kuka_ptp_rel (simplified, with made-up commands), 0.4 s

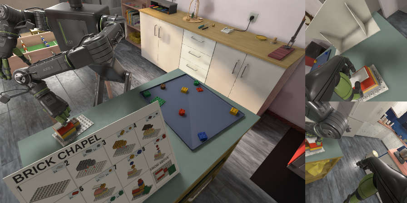R joints 109 47 -87 137 -105 92 -91, 379 -132 226, 0 0 -100, 100 0 0, 96, tips 15 -12 123, 21 106 124, 4 106 125, -13 107 122, -28 104 102. L joints 97 14 -110 87 75 -103 137, 510 115 79, -5 4 -100, -40 -92 -2, 15, tips 16 -25 107, 17 -68 108, 6 -43 68, -10 -41 61, -21 -40 55. Torso joints 419. Base. Camera 859 588 626, -71 -16 -69, -22 98 1

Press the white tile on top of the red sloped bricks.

R: PTP_REL {A1 -0.03, A2 0.07, A3 -0.01, A4 -0.02, A5 -0.03, A6 -0.05, A7 -0.08}
L: PTP_REL {A1 0.38, A2 2.25, A3 0.58, A4 3.50, A5 -1.48, A6 1.51, A7 2.73}
L: GRIP(3.9)
L: SET_thumb({thumb_x -0.5, thumb_y -1.0, thumb_z 0.1})
L: SET_index({index_x -0.3, index_y 3.0, index_z -0.2})
L: SET_middle({middle_x 0.0, middle_y -0.2, middle_z -1.0})
L: SET_little({little_x 0.0, little_y -0.1, little_z -1.1})
